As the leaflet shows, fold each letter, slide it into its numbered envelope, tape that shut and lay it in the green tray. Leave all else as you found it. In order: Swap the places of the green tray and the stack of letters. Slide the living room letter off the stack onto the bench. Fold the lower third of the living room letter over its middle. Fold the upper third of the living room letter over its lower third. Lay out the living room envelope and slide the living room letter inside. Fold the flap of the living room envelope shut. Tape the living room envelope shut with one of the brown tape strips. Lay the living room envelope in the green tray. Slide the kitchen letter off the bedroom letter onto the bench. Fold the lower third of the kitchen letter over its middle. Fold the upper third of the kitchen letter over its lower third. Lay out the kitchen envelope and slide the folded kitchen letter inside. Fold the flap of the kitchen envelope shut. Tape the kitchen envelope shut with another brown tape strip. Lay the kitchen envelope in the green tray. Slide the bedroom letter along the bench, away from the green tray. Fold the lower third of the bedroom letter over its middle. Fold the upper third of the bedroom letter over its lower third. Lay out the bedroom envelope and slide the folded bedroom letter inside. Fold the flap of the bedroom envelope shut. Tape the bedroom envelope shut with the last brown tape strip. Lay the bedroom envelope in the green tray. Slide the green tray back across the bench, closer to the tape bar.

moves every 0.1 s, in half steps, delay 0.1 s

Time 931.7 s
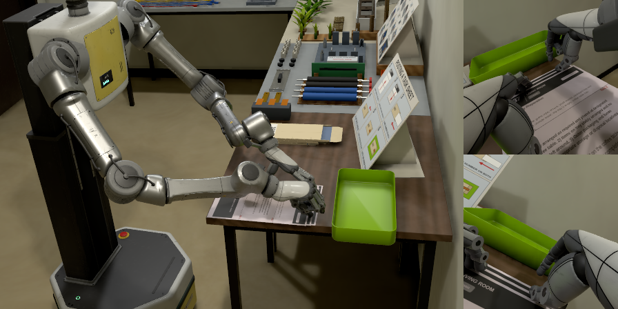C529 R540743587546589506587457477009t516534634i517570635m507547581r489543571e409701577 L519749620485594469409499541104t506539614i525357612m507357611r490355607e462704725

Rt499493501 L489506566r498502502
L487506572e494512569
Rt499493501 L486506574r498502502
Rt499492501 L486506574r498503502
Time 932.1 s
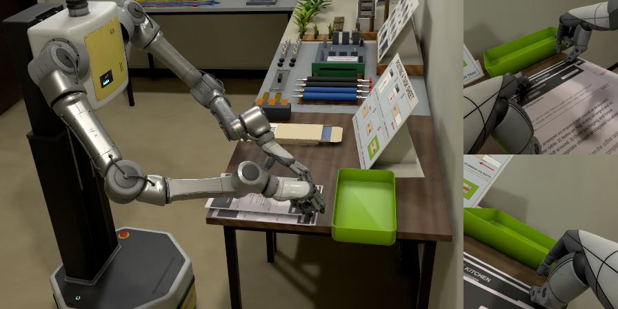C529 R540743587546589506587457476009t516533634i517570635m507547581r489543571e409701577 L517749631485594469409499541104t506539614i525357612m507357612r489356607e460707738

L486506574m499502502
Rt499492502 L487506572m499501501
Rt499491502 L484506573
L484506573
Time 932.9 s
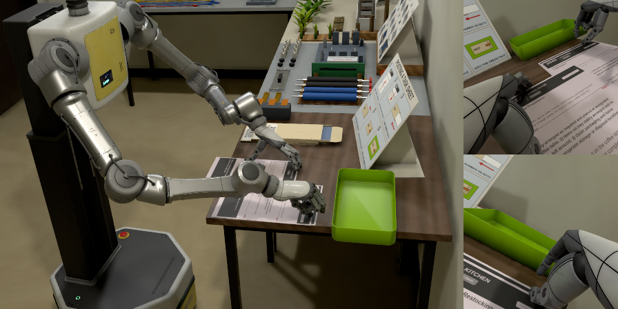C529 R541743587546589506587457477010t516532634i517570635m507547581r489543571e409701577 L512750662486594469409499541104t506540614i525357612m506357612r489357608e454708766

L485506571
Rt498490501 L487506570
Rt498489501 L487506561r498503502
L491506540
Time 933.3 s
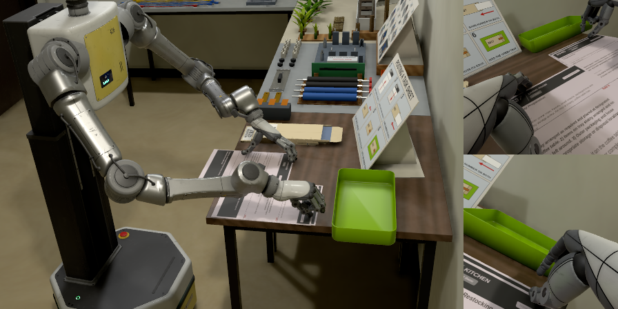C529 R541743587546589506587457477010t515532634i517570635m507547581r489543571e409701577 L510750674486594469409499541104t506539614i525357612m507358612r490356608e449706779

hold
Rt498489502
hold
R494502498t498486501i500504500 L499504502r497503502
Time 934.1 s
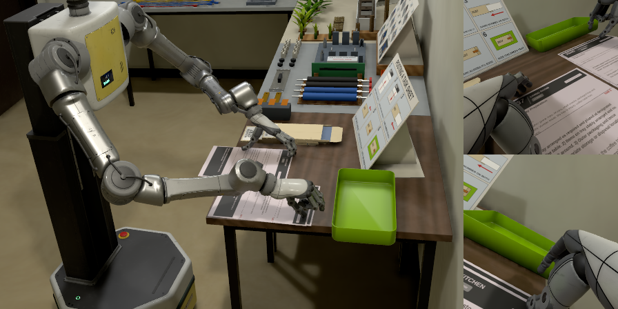C529 R538739586546589505587456477030t513515635i517576636m507547581r489543571e406700573 L511747680488594467407502538104t506539615i525357612m506358612r487359610e447706783

R401472570490504482500t502510500i500501500e412562520 L567480488483470482500r502498499
R399486588490504479500t502511500e411576550 L564490489485472483500r502498499
R399496595488506478500e409578568 L543512492490482486500
R400496598488506478500e411572576 L521526497495490492500
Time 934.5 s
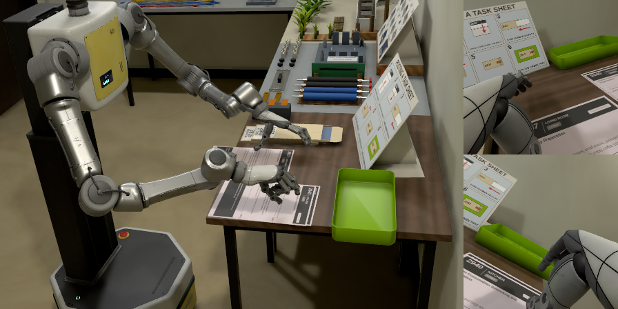C529 R519733598556583499581446477028t513519634i516579635m507547581r489543571e388711575 L525743677505590456403515519104t506539615i525357612m506357612r488357609e444712774

R400496598488506478500t500501500e411564581 L504522500
R398496597488506478500t500501500e411554584
R400498598488506478500e411544581
R401498596488506478500e414532576
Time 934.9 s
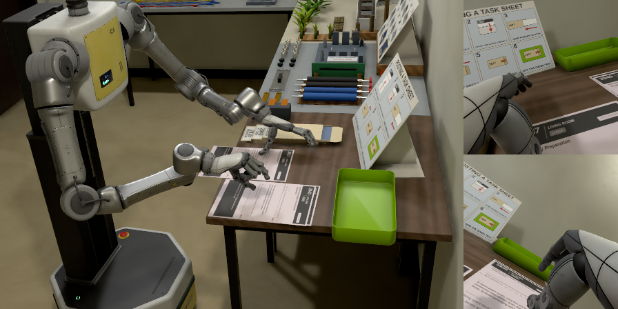C529 R499731617567573489570432479026t514521634i516580635m507547581r489543571e369724591 L528745677509589455403517515104t506540614i525357612m506357612r489357608e442714771

R401498596489506476500e420522566
R403498597489504476500e428514554
R406502596490504479500e441508545
R408508593490504482500e451504540
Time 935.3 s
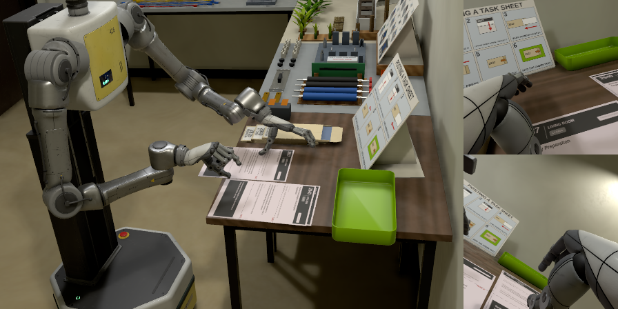C529 R481730634576562480559421482026t514521634i516580635m507547581r489543571e352729605 L528746677508589455403517515104t506540614i525357612m506357612r489357608e442714771

R414514590492504483500
R418520588494504484500
R423524588495504485500
R426528586497504486500
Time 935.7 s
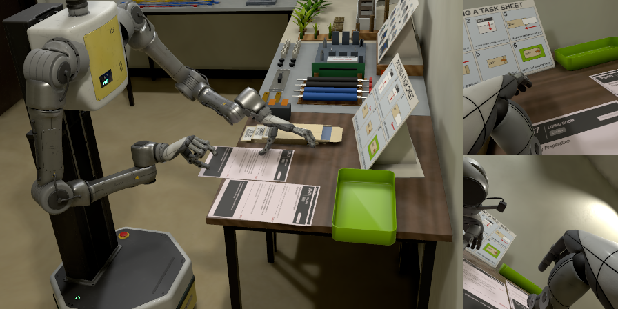C529 R461732655583549473547413486026t514521634i516580635m507547581r489543571e342730613 L528746677508589455403517515104t506540614i525357612m506357612r489357608e442714771

R443540578498504489500
R467552567498504492500 L498506499
R500558548
R529554528
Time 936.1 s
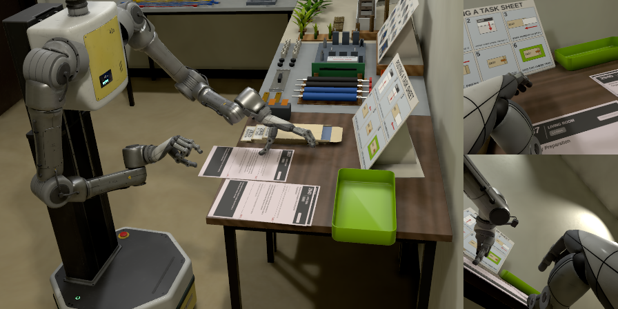C529 R450738669586541470539409486026t514521634i516580635m507547581r489543571e341731623 L528746677509589455403517515104t506540614i525357612m506357612r489357608e442714771

R551534506
R556510493
R542482489
R524460492
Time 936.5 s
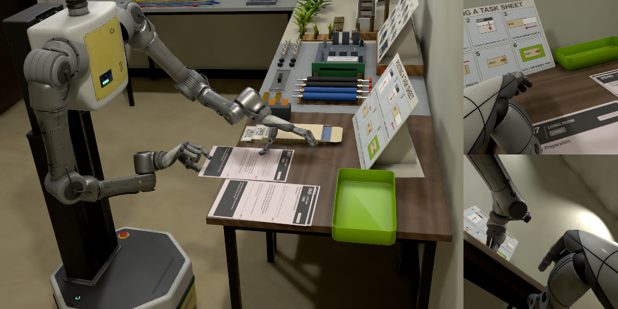C529 R459748673586540469538408486026t514521634i516580635m507547581r489543571e350732628 L528746677508589455402516515104t506540614i525357612m506357612r489357608e442714771

R513446494502498504500
R512440496501500506500
R520436494502500508500
R531434492504500509500 Lt500499501
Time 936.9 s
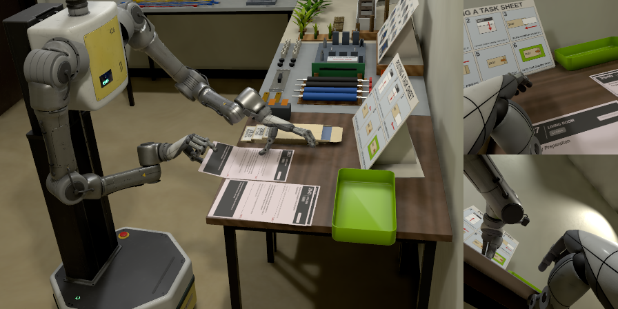C529 R463738672585543470541410486026t514521634i516580635m507547581r489543571e350732628 L528746677508589455402517515104t506540614i525357612m506357612r489357608e442714771

R546440487506500513500
R556450486506500513500
R565464484506500516500t500502499
R569476480506500516500e547500530
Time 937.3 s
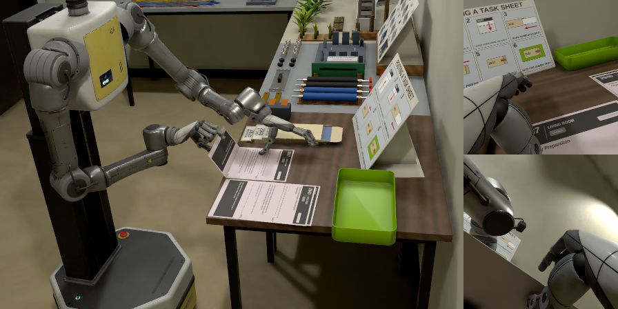C529 R472727670581552471549414483026t514521634i516580635m507547581r489543571e353732633 L528746677508589455402517515104t506540614i525357612m506357612r489357608e442714771

R571490481507500519500e568498505
R571506481507500519500e585496483
R569520480508500521500e588494473
R564532481508500521500e577492480
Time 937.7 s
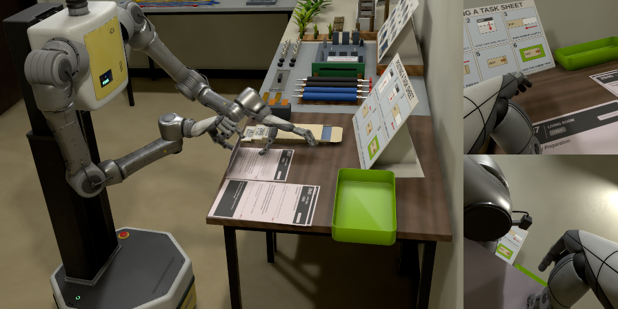C529 R487725667573563474560423479025t514522634i516580635m507547581r489543571e366732635 L528746677508589455402517515104t506540614i525357612m506357612r489357608e442714771

R555538485508500521500t500501501e568490479
R542538489506500520500e556490483 L500504500
R524526492503500514500 L508490498
L520476494
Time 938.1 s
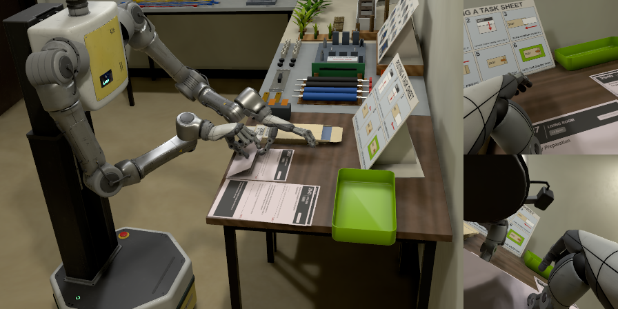C529 R498732664564574477569432475025t514522634i516580635m507547581r489543571e380730630 L528746677508589455402517515104t506540614i525357612m506357612r489357608e442714771

L537478490e529484488
Rt500499500 L546490487e535482482
L535510489499500497500t500501499
Rt500498500 L516526494
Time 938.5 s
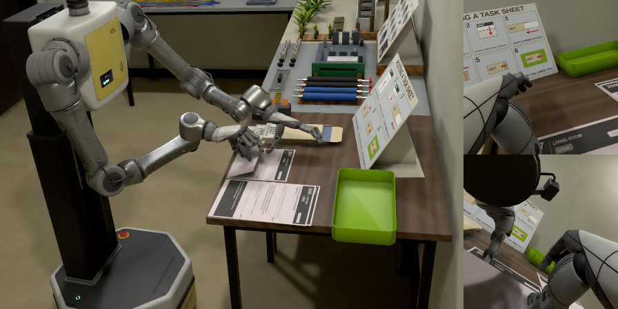C529 R500734663561576478572436475024t514523634i516580635m507547581r489543571e381730630 L535743675510589455403518515104t506539615i525357612m506357612r489357608e448712769

L503522499
hold
hold
hold
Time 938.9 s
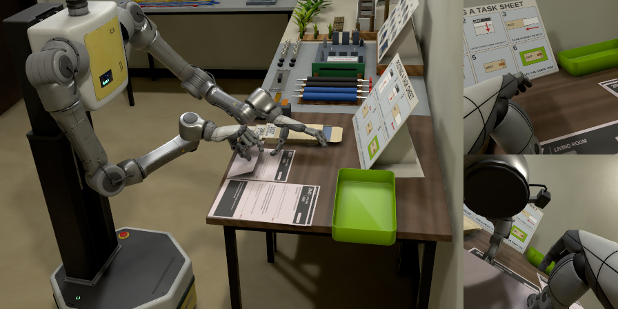C529 R499734663561576478572435475025t514522634i516580635m507547581r489543571e381730630 L538745675509589455403518515104t506540614i525357612m506357612r489357608e449711767

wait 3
R499498497
Rt500499499
Rt500500499
hold
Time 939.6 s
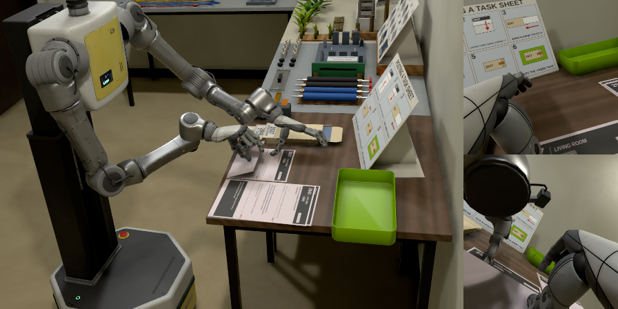C529 R500734663561576478572436475025t514522634i516580635m507547581r489543571e381730630 L538746675509589455402517514104t506540614i525357612m506357612r489357608e449711767

Rt500500501
R496502491504494505500t500502501i500497500e504500474
R491506477510482514500t501504500i500496500e509496430 Lt500499501
R484508466513474520500t501509499i501491499m500500499r500500499e514490393
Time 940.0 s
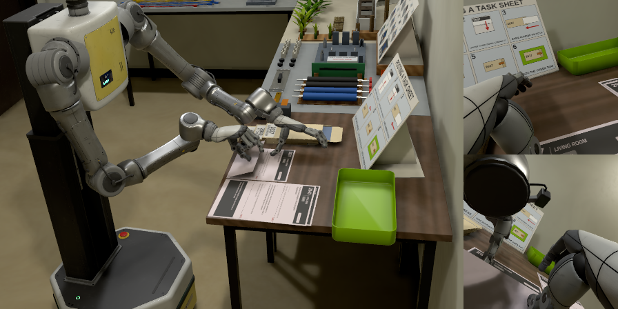C529 R499735663560577480573437475025t514522634i516579635m507547581r489543571e381730629 L538746675509589455402517514104t506540614i525357612m506357612r489357608e449711767

R479510466514470523500t501519495i502481495m500500496r500500497e508484394
R480510468514470526500t502525493i503476493e500484410
R480510471514470526500t499494501i499507501m500500501r500500501e493486429
R478510474514470523500t497485504i498516504
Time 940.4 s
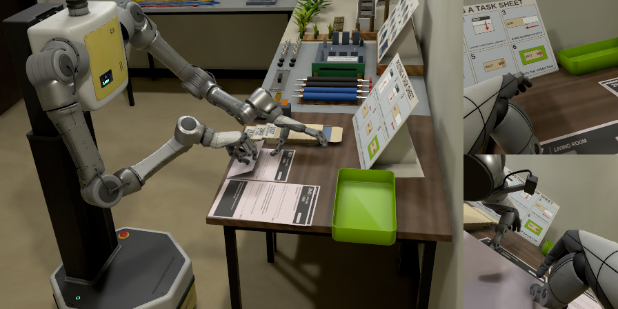C529 R496737657551586496585449484003t516536632i518564632m507547578r489543570e382727608 L538746674508589455402517515104t506540614i525357612m506357612r489357608e449711767

R478512474514470523500t497483504
R479512477516470524500t498491501
R480512480516470524500t499495501
R484516485513474520500t499496501
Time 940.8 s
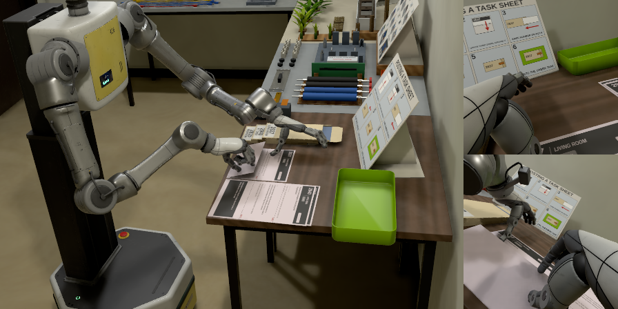C529 R491740653532593517594467502019t515526634i517575635m507547580r489543571e382723592 L538746674509589455402517515104t506540614i525357612m506357612r489357608e449711767

R492524490509480515500
R496524495505488510500t500499500 L497494501
L497472501
L482458495498498492500
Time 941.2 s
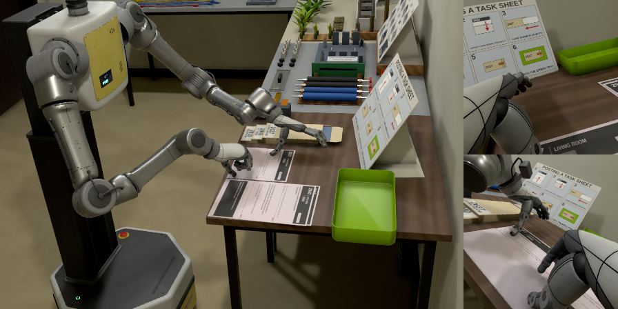C529 R488743651518594527596477514020t514525634i517576635m507547580r489543571e385716581 L537745675509589455403517515104t506539615i525357612m506357612r489357608e449711767

L452458491498492489500
L423472487495488485500t500501499
L406484483495486482500e409558483
L399492481496484481500e396558474
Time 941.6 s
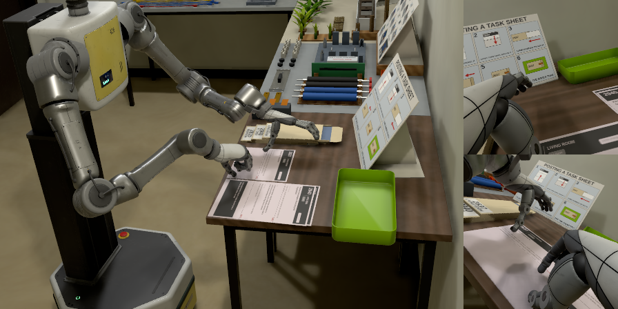C529 R488743651517595527597479514018t515527634i517576635m507547580r489543571e385716580 L529738673517587454403524509104t506539615i525357612m506357612r489357608e441716767

L397496480496484481500e388552467
L406496480495486482500e393542467
Rt499495502 L423498484494488487500e411532472
L448500488496492491500e440520479
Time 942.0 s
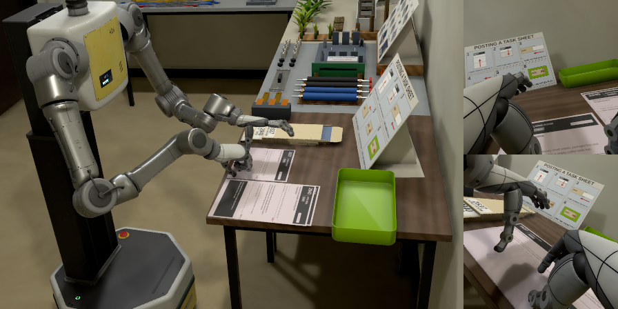C529 R488743651517595527597479514018t515527634i517576635m507547580r489543571e385716581 L512736670532583454407536499104t506539614i525357612m506357612r489357608e419727761

Rt499494502 L475500494e473508490
R503514499t499493501 Le495500497
hold
Rt499493501
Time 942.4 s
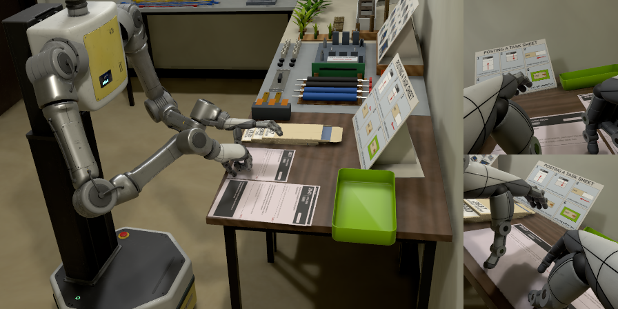C529 R488743651517595527597479514018t515527634i517576635m507547580r489543571e386716580 L503736668539580454409541494104t506539614i525357612m506357612r489357608e411730758

hold
Rt499493501 L499502502
L502512501
L504522500500498500500
L506528499
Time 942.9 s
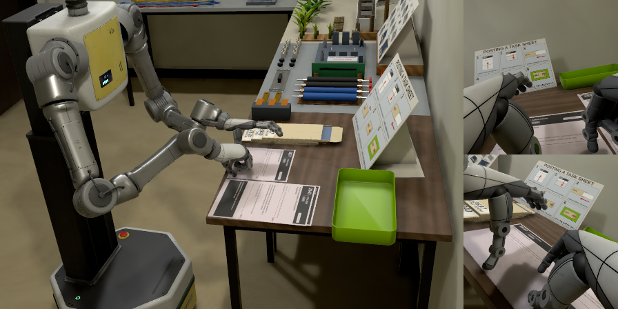C529 R488743651517595527597479514018t515527634i517576635m507547580r489543571e386716580 L503737668539580454409541494104t506539614i525357612m506357612r489357608e411730759

Rt499492501 L506528502
L507520511
L509516523
L511514531e497496527
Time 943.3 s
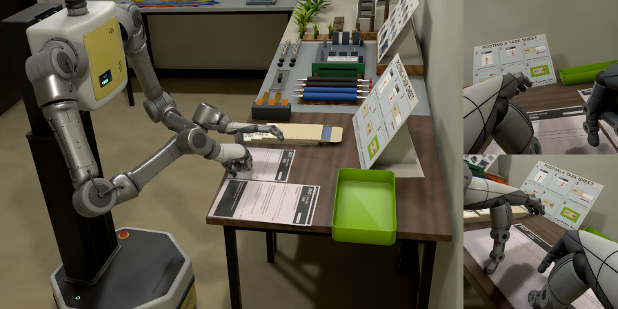C529 R488743651517595527597478514018t515527634i517576635m507547580r489543571e386716581 L504740668538580454408539493104t506540614i525357612m506357612r489357608e410730758

Rt499491501 L512514536
Rt498490501 L511512538
L511512538
L511512538
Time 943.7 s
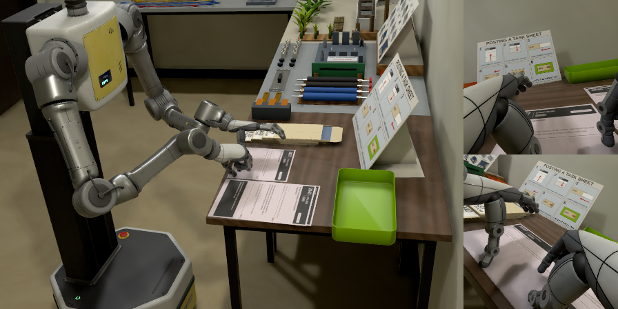C529 R488743651517595528597478514018t515527634i517576635m507547580r489543571e386716581 L505741673537581454407537491104t506540614i525357612m506357612r489357608e411729762

Rt498490501 L510512540
Rt498489501 L510512540
L509512539
L510512537
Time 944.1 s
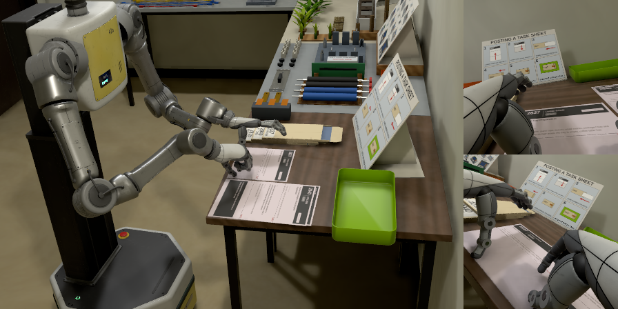C529 R488743651517595528597478514018t515527634i517576635m507547580r489543571e386716581 L507741679537581454407537491104t506540614i525357612m506357612r489357608e411728767

L510512537e493490538
Rt498489501 L510512540e493490538
L510512540
L510512540t500500501
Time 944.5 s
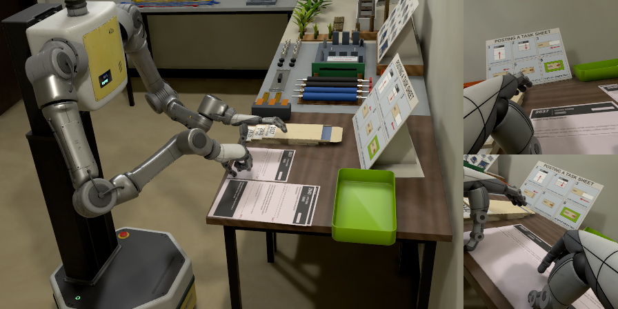C529 R488743651517595528597478514018t515527634i517576635m507547580r489543571e386716581 L508741684537581454407537491104t506540614i525357612m506357612r489357608e411726772

L510512537
Rt498488502 L510512537
L508512536
L506512528
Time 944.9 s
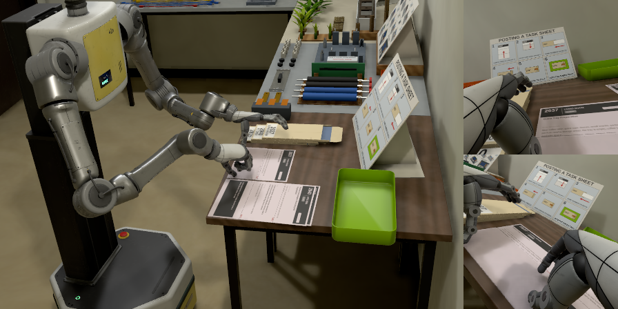C529 R488743651517595528597478514019t515526634i517576635m507547580r489543571e386716581 L509741691537581454407537491104t506539614i525357612m506357612r489357608e411724777

hold
L505512510
hold
R501512498 L505508510
R502492497t498487501 L504488509
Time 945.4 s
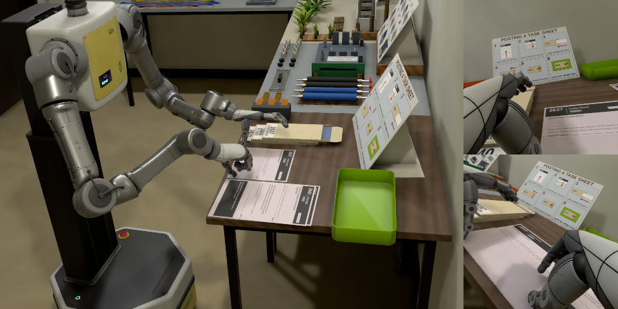C529 R488743651517595528597478514019t515526634i517576635m507547580r489543571e386716581 L510741693537581454407536490104t506539615i525357612m506357612r489357608e410724779

R509472489 L510468504
R533470467501500498500 L529460480503504492500e543492492
R554484444t501507499 L547466456505498496500t500501498e570496461
R557504439t502511499 L563482438507496500500
